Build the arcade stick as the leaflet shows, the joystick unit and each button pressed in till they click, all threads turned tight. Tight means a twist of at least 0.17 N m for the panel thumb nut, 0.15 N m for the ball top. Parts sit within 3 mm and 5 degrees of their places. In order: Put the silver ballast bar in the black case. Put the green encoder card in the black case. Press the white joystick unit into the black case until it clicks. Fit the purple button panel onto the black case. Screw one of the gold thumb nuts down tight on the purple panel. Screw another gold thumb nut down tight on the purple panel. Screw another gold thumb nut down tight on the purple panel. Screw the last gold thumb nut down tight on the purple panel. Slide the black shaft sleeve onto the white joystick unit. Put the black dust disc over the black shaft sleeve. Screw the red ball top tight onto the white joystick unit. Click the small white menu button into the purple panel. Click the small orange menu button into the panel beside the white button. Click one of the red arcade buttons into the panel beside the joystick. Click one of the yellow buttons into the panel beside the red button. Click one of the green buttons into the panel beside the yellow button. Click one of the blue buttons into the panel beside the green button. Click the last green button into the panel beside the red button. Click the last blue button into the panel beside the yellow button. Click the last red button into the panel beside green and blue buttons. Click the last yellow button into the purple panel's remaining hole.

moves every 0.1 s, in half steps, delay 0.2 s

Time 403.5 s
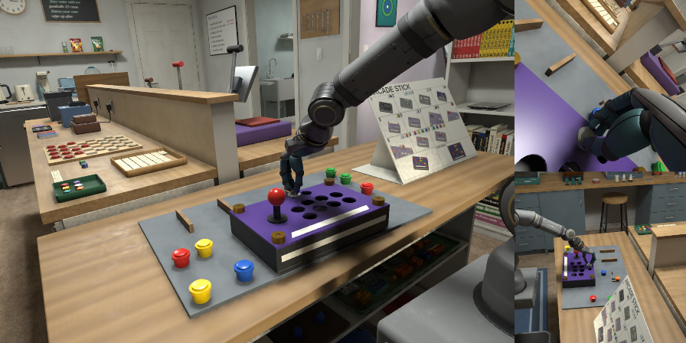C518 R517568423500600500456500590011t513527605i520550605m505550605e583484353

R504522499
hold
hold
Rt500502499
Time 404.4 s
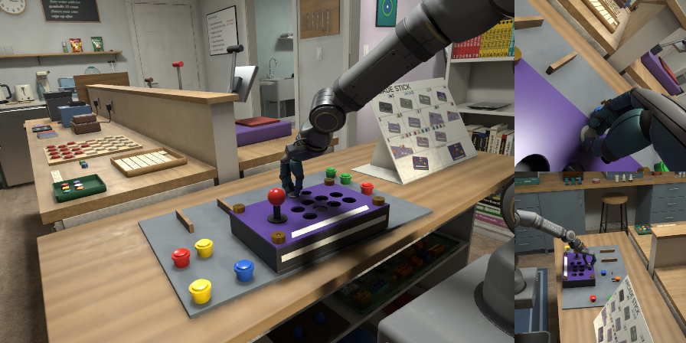C518 R517570423499600501456499590011t513527604i520551605m506551605e582485354

R505442521t500497500i500502500m500501500
R506436550500496500500t500495500i500505500m500505500
R506462590t500490500i500510500m500510500
R505492627500494500500t500489500i500512500m500512500
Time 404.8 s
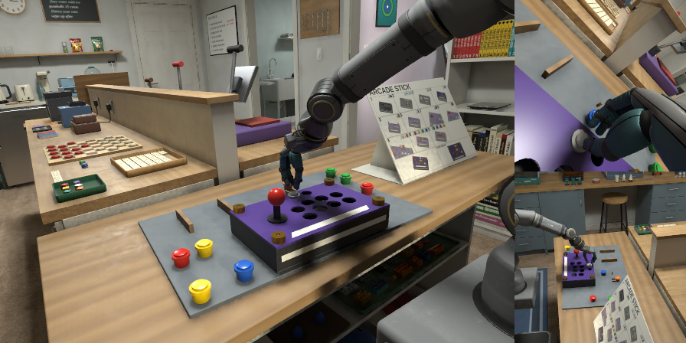C518 R517563425500600500456500590015t513525604i520552605m506552605e583484352

R507516653500494500500e483548626
R509526665500492502500e485564638
R509532661e488576633
R508540646500494502500m500501500
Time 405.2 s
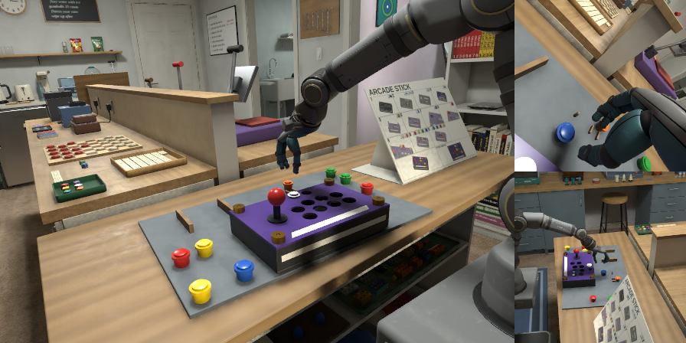C518 R517563447501600499452501588036t513515604i520564605m506564605e581490368

R506548606
R506554566502496502500
R505542530
R504526512
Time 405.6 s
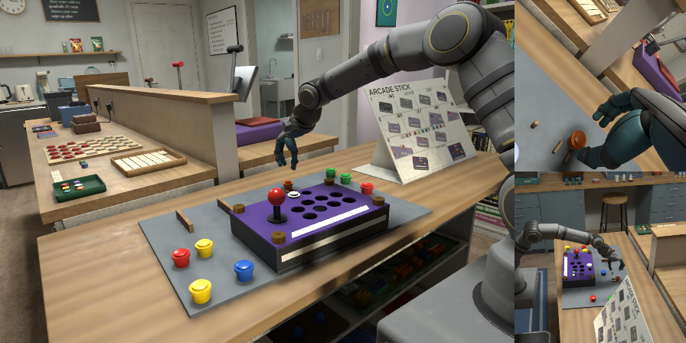C518 R518568465500600499450501587038t512514604i520564605m506564605e580499382

hold
hold
hold
hold
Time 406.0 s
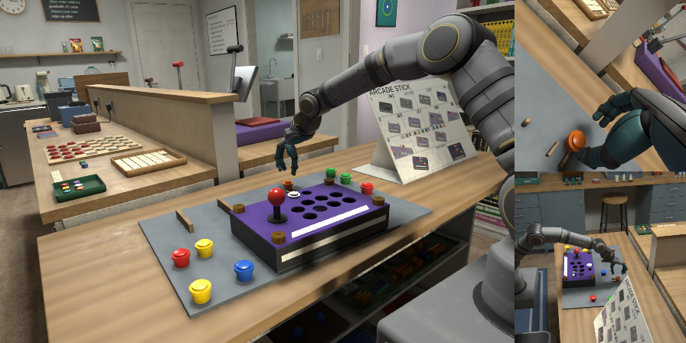C518 R518573468500600500450500586038t512514604i520564605m506565605e580502386

R502524498
R502546498t500503500i500498500m500498500
R502558498t500509500i500492500m500492500
R504554499t500507500i500494500m500493500
R504536497t500505499i500499500m500498500
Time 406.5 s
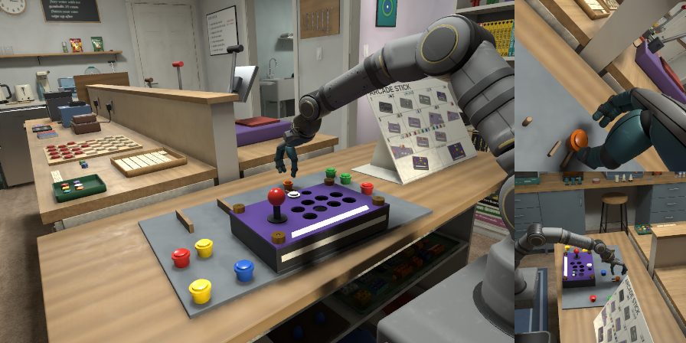C518 R518576468499600500450500586036t513515604i520563605m506564605e579504387

Rt500501500i500499500m500499500
Rt500499500i500496500
Rt500498500i500496500m499500500
Ri500496500m500501500
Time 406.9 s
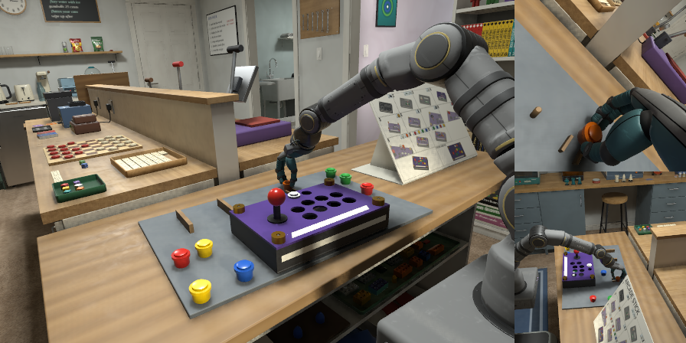C518 R518582467499600500450500586026t513521604i520559605m506559605e578505388

Rt501505500i500501500m500498500
Rt501508499i499499499m500496499
Rt501506499m500497499
R504488499t500505499i499496499m500497499
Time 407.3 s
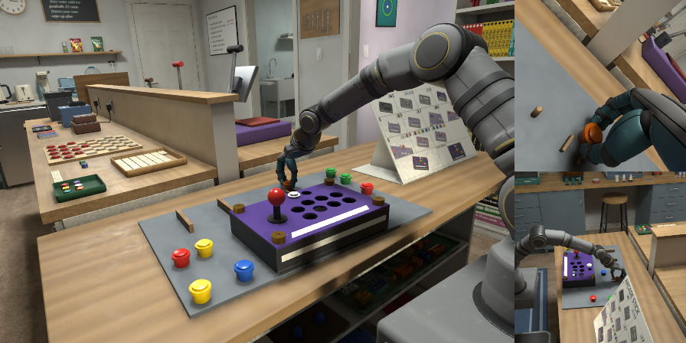C518 R518582467499600500450500586025t513520604i520557605m505558605e578505388

R504462497t500506499m500497499
R507438481t500507498i500495499m500496499
R511426452t500508498
R517428414500500498500
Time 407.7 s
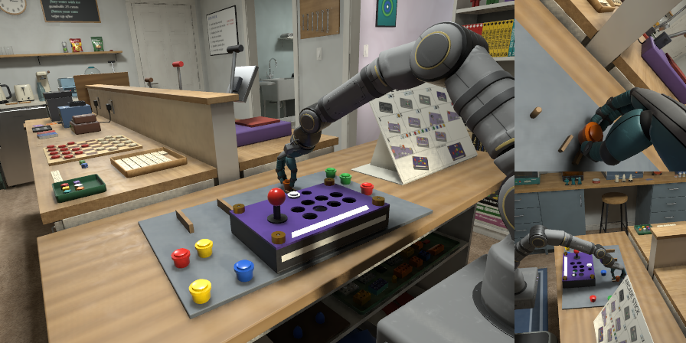C518 R518579467499600500449500586023t513521604i520557605m505557605e579503386

R522438383
R528448364t501509498i499495499m500496499
R530456354t501511498i499494499m500495499
R529464360
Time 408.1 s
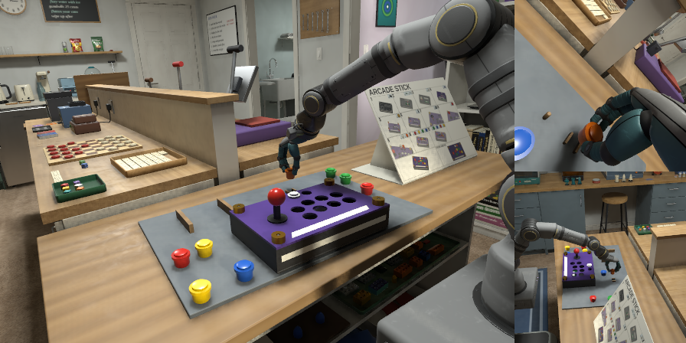C518 R520568455500600500450500586022t512522604i520557605m505557605e582492372

R527476374
R521496402t501511497
R514520435
R509530464
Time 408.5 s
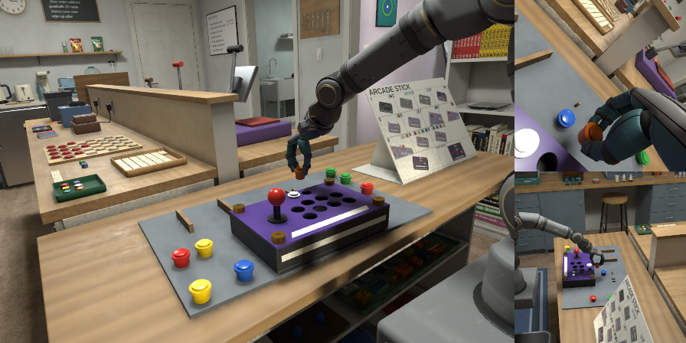C518 R523562436500600501450499586022t512522604i520556605m506557605e585485357

hold
R505512493
hold
hold
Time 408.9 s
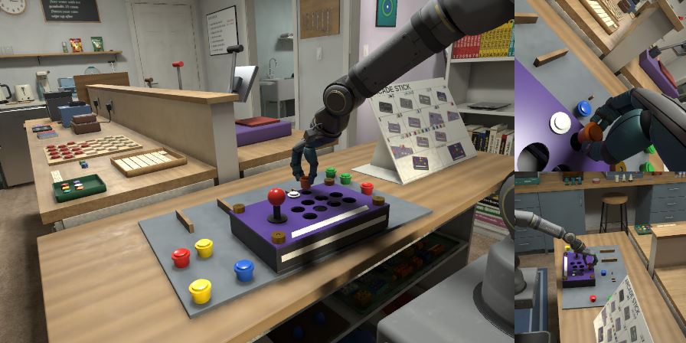C518 R525566428500600500450500586022t512522604i520557605m506557605e586484351

hold
hold
hold
R506500499
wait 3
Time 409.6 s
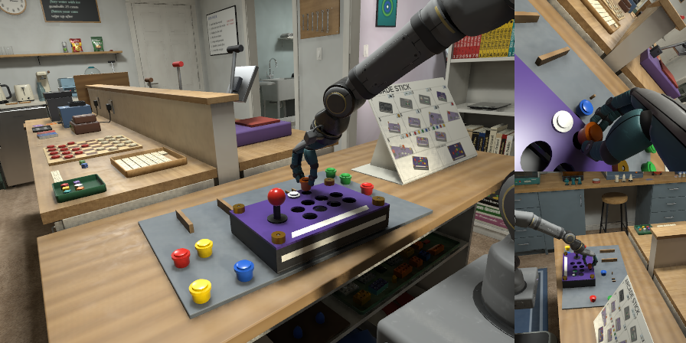C518 R525566427500600500450500586022t512522604i520557605m506557605e586484351

R504510499
R504520497t500508498i499495499
R504528497t500503500i500498500m500498500
R504530497t500499500i500501500m500501500
Rt500499500m500502500
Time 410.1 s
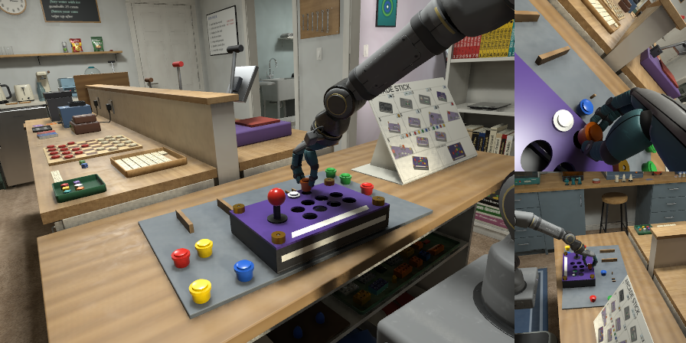C518 R525567427500600500450500586022t512522604i520557605m506557605e586484352

R504512499t500499500i500502500m500502500
Rt500498500i500503500m500503500
Rt500498500
hold
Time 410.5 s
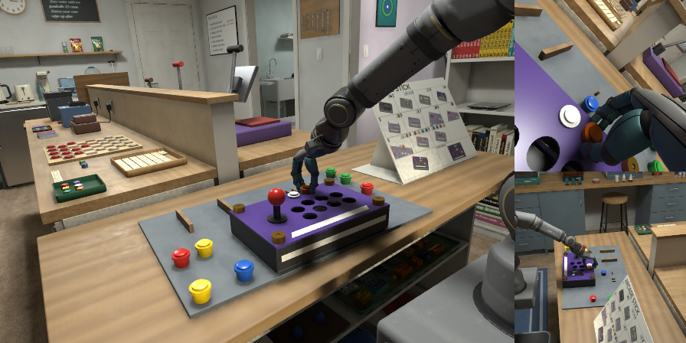C518 R525571427500600500450500586026t512520604i520558605m506559606e585484354

hold
hold
R504490499t501499500
R504482499t501503500i500497500m500496500
R504480499t500505500i500495500m500494500
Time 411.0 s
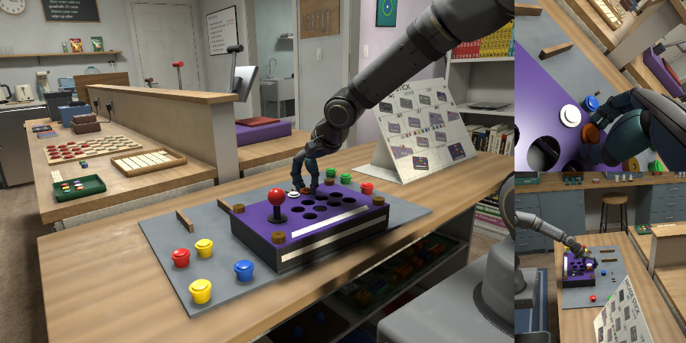C518 R525571427500600500450500586030t512518604i520561605m506561606e585484354

R504484499t500505500i500495500
Rt500505500i500495500m500494500
Rt500504500i500495500m500495500
R506498499t500504500i500495500
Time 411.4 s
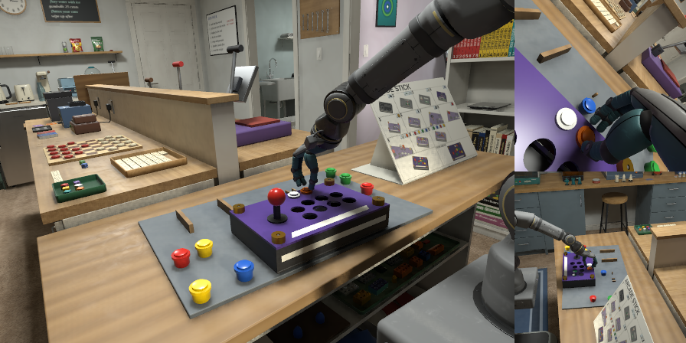C518 R525568427500600500450500586019t513523604i520555605m506555606e586484352

Rt500500499i499499500
R506502499t500504499i499497499m500497499
R504506497t500501500i500499500m500499500
R504512497t500502500i500498500m500498499
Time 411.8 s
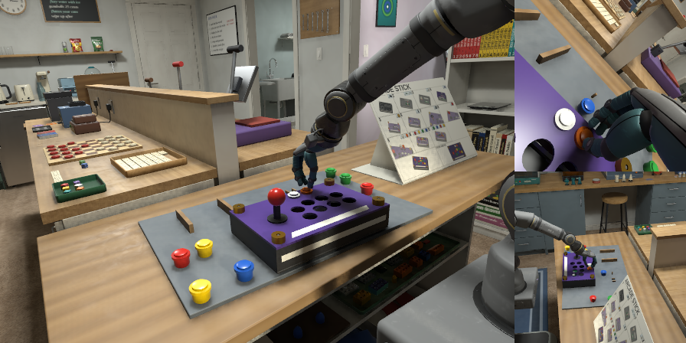C518 R525568427500600500450500586013t513526604i520552605m506551606e586484352

R504516497t500505498i500497499m500497498
R504520499t501511497i499494498m499495498
R504522499t500500501i500501500m500502501
R504522497t500496502
